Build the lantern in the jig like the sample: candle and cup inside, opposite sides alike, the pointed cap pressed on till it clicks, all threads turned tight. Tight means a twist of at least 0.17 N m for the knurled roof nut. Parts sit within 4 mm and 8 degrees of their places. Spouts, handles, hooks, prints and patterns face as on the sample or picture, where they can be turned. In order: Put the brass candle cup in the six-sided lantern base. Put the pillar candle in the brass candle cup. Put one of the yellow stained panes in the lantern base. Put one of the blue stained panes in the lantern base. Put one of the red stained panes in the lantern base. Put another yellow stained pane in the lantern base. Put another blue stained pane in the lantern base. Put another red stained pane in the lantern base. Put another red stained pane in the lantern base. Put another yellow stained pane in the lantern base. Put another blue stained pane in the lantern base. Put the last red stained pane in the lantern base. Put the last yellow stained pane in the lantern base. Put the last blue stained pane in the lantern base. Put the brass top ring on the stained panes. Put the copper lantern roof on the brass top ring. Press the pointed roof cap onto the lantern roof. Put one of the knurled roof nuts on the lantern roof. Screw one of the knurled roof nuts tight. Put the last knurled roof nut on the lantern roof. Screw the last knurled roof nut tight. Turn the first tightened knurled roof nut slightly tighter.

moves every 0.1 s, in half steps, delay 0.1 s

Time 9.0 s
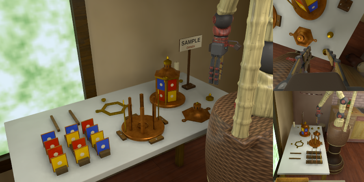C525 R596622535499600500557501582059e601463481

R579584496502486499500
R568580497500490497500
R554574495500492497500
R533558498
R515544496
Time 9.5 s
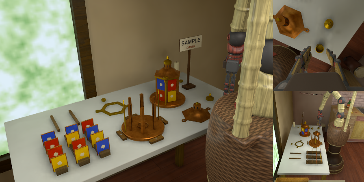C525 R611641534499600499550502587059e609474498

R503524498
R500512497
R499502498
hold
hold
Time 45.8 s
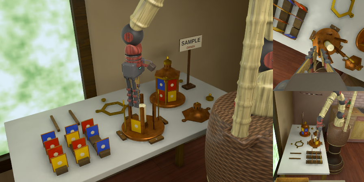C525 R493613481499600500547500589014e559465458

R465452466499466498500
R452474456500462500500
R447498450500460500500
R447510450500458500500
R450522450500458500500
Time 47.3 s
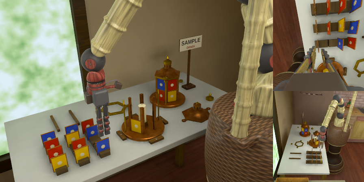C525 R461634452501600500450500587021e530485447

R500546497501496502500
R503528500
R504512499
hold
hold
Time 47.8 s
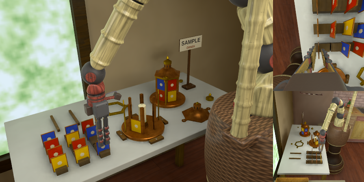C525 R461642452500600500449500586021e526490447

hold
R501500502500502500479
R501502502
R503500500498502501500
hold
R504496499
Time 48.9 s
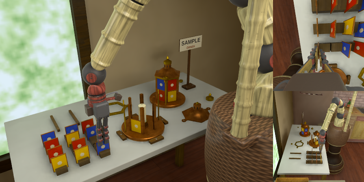C525 R461642452500600500450500587003e526490448

R503492500
R503482500
R502462499
R504442499
R511422504
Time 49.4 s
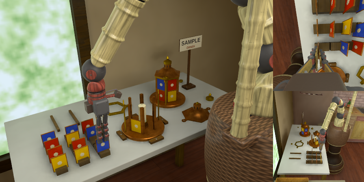C525 R461636452499600500450500587003e529486447

R522412513
R542410526
R560416537
R574424545
R579430548
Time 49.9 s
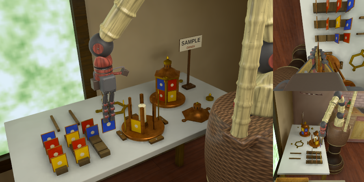C525 R472616459499600499450500587003e546471450

R583436551
R584442552
R587448553
R589452556
R589460556
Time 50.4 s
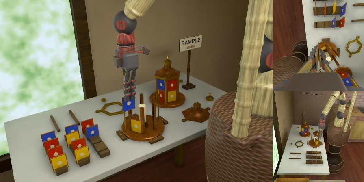C525 R493602473499600499450500587003e567461452

R585472554
R570494543503500498500
R551514532
R528524517
R512522506
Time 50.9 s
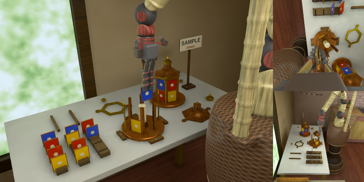C525 R507602482499600500450500587003e576458453

R503512500
hold
hold
R504496499
hold
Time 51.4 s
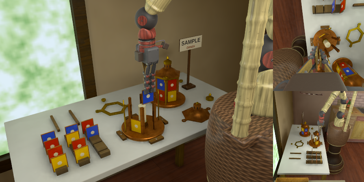C525 R508604482500600500450499587003e575459454

hold
hold
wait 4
R504504499
R504514499
R504518499
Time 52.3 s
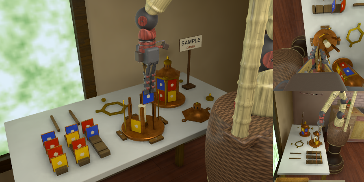C525 R508605482500600500450500587003e574459454

R501514502
R503506500
hold
hold
hold
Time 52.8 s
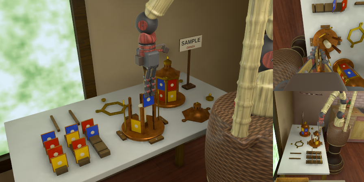C525 R508608483500600500450499587002e572460455

R502512499
R502532499
R502560499
R502578499
R503590498
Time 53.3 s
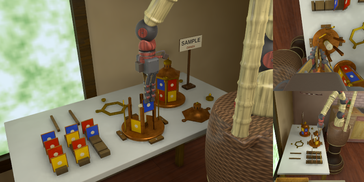C525 R508619483500600500450500587003e564465458

R503588498
R503578498
R503564498500500500510
R503542498500500500508
R503524498
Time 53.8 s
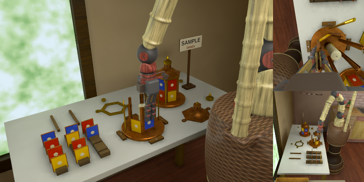C525 R508638483500600501450500587002e552475464

R503508498
hold
hold
hold
hold
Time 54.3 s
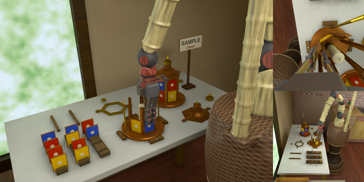C525 R508640482500600501450499587014e551476464

hold
R503482500
R503462500
R503430500
R502408499
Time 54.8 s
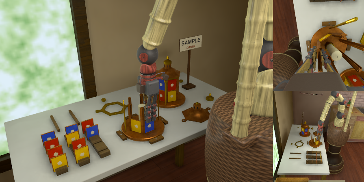C525 R508633483500600501450499587014e555472462

R502402499
R497412500499500498507
R475424504
R448434507
R417448509
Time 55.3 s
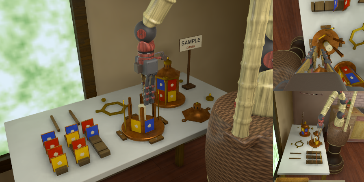C525 R503612483500600500450500587015e566463457

R400460510
R393472510
R390480510
R390492510
R391502511
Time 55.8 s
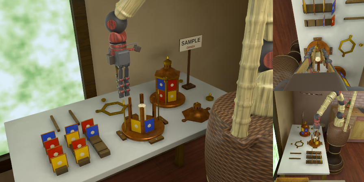C525 R475606486501600500450501586021e551469460

R391514511
R394528512
R400544510
R410558507
R426576505
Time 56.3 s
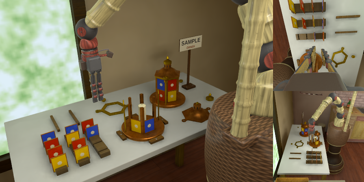C525 R448615488502600500450501586021e530485464

R445588506
R468594504
R484586502
R497570500
R503550500
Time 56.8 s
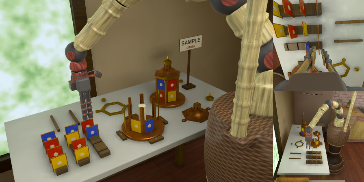C525 R439637489501600500450501586021e517501467

R503526500
R503510500
R504502499
hold
hold
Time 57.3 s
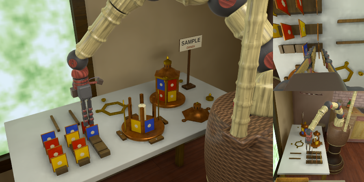C525 R439642489500600500450500587021e516503467

hold
R503498500500500500479
R504500502
hold
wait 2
R502496499
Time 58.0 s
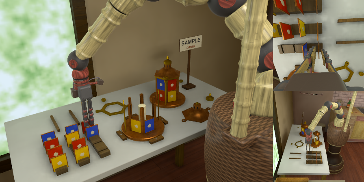C525 R439642489500600500450500587016e516504467

hold
hold
hold
hold
R504490499
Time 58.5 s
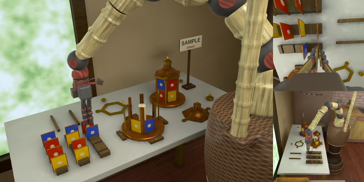C525 R439642489500600500450500587003e516504467

R504482499
R503462500
R503440500
R507412500501496502500
R514396499500492500500
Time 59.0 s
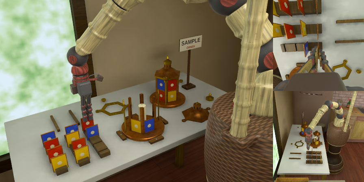C525 R439634489500600500450500586003e520497466

R530390500500484500500
R547396502499476498500
R565408504499466498500
R581418505500460497500
R591430505500458497500
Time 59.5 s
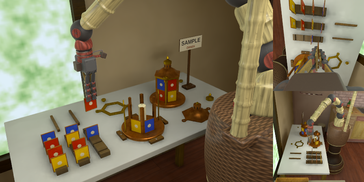C525 R450609490499600500433500574003e536479463

R599440506500458497500
R605452507499458498500
R609462506499458498500
R612470506500458497500
R612478506500458497500
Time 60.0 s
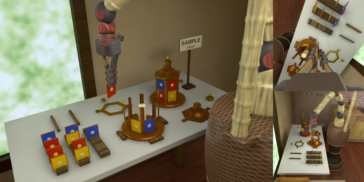C525 R475597492499600500411499545003e557465460

R615486507500458497500
R615494507500458497500
R615504507502460499500
R609514506500464497500
R591528505500472497500
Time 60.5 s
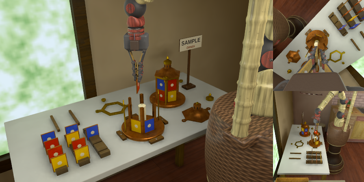C525 R506596494499600500400499508003e576458456

R565534504500482497500
R537534502502490499500
R516526501500496500500
R504512499
hold
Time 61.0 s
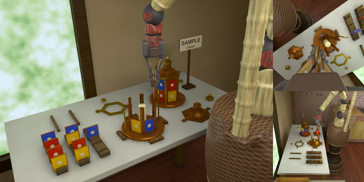C525 R514604495500600500400500499003e577459458

hold
hold
R504498499
hold
hold
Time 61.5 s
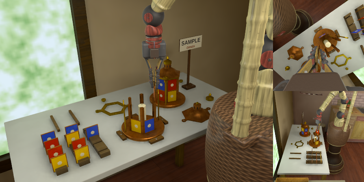C525 R514604495500600500400500499003e577459458

hold
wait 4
R503504500
R501512502
R501518502
R503514500
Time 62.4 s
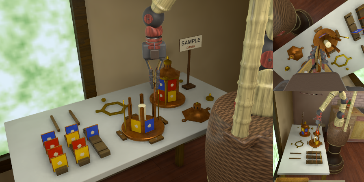C525 R514606495500600500400500499003e575460459

R503508500
hold
R503496498
hold
hold
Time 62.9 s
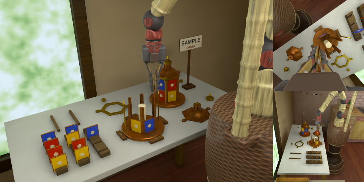C525 R514608495500600500400500499003e575460459

hold
R502512499
R502532499
R503560500
R503578500
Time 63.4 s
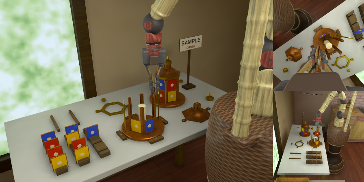C525 R514614495500600500400500499003e570463462

R502590499
R503590498
R503580498
R503564498501500502510
R503544498501500502508
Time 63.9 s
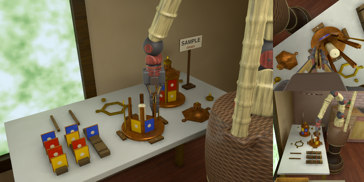C525 R514636495500600500400500499003e557474470

R503526498
hold
R503500500
hold
hold
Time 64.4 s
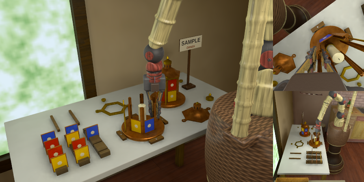C525 R514640495500600500400500499014e555477471

hold
hold
R502480499
R502460499
R503426500
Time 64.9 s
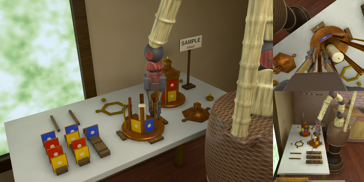C525 R514636495500600501400500499014e557474470

R504404499
R500396500
R495408496499502498507
R467426490499508498500
R436438481499514498500
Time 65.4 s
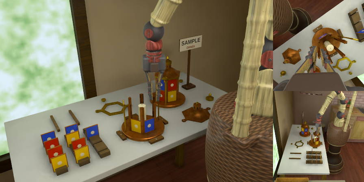C525 R512614494499600501400499502015e569463461

R410454470499522498500
R396466465500530500500
R390478463498536501500
R388486461500540503500
R390494463500540503500
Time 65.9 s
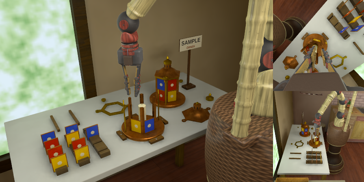C525 R486607486501600500404501528021e558466459

R391500461500542503500
R390506463500542503500
R390512463500542503500
R390520463500542503500
R392526463498542504500
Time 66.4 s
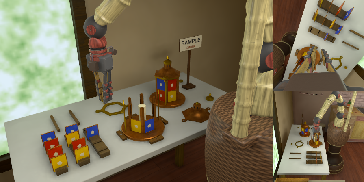C525 R457610476501600501420500561021e538476457

R396536465498542504500
R400546467500540503500
R412564469500536503500
R422576473500530503500
R447588482500522503500
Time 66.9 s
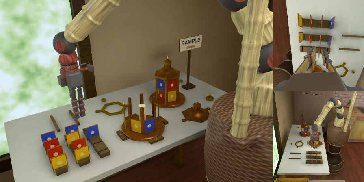C525 R433624467501600500444501583021e519495454

R467588490500514503500
R489574496
R499554498
R503530500
R503514500500500503500
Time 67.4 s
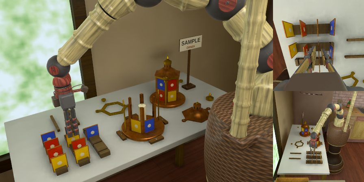C525 R428641466501600500450500586021e511507454

R503502500
hold
hold
hold
R503498500500500500479
R503500500
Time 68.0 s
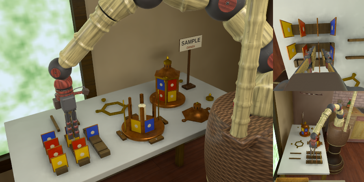C525 R428642466500600500450500586021e511508455

hold
hold
hold
hold
hold
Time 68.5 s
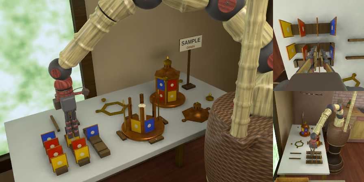C525 R428642466500600500450500586003e511508455

hold
hold
R502494499
R502490499
R503482500
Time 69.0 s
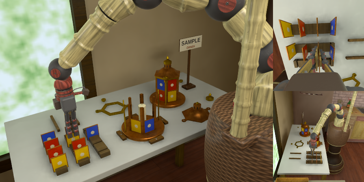C525 R428642466500600500450500586003e511508455

R504462499
R506440501501502502500
R512414503
R526400511500506500500
R543398520499510498500
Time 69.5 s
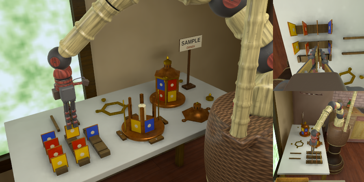C525 R430627467499600500451499587003e517497454

R563408530499516498500
R578420537499524498500
R583428541500532497500
R588438541500538497500
R591444545500540497500
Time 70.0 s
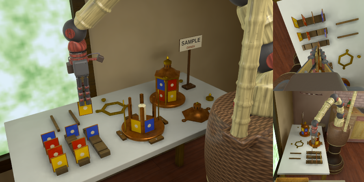C525 R448607476499600500472500596003e534479457

R595448547500542500500
R596452548500542500500
R598458547500542497500
R599462549500542497500
R600468547500542497500
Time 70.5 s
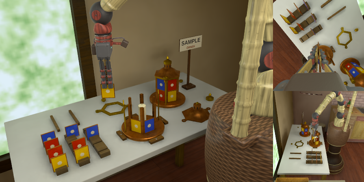C525 R471596488499600500508500600003e554467459

R602472549499542498500
R604480549499542498500
R604488552500538497500
R603504551502532499500
R595518547502526499500
